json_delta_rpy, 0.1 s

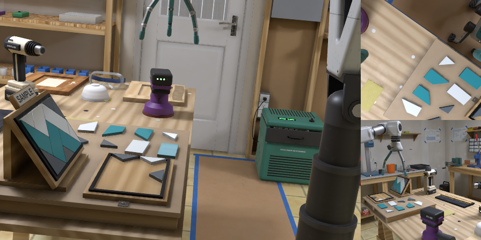R 436 -451 344, 0 0 -100, 0 100 0, 175, tips 0 -96 200, 83 48 200, -83 48 200. Base. Camera 450 1139 534, -4 -96 -28, -100 2 9

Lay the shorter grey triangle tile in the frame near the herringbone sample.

{"arm": {"position": {"x": 0.0, "y": 1.0, "z": 0.4}}, "base": {"forward": 0.0, "left": 0.6, "turn_left": 0.0}}
